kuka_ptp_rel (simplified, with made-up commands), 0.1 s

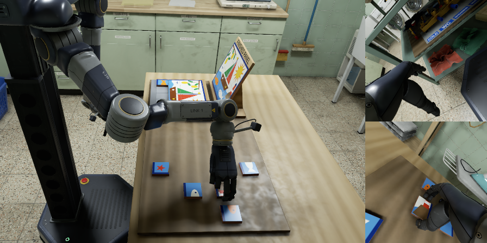R joints 42 70 -95 63 40 -93 116, 554 -394 852, 0 0 -100, 1 -100 0, 60, tips 15 9 124, 24 84 125, 6 84 125, -10 40 66, -22 39 60. L joints 72 -15 31 50 52 -61 -139, 105 289 506, 0 0 -100, -100 0 0, 96, tips 15 12 123, 21 -106 124, 4 -106 125, -13 -107 122, -28 -104 102. Torso joints 604. Base. Camera 363 -1002 1541, 7 81 -59, 100 -5 5

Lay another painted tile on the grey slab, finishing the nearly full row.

R: PTP_REL {A1 0.05, A2 -0.12, A3 -0.06, A4 -0.11, A5 -0.09, A6 0.17, A7 -0.03}
R: GRIP(50.9)
R: SET_thumb({thumb_x 0.1, thumb_y 2.0, thumb_z 0.0})
R: SET_index({index_x 0.0, index_y -3.4, index_z 0.0})
R: SET_middle({middle_x 0.0, middle_y -3.4, middle_z 0.0})
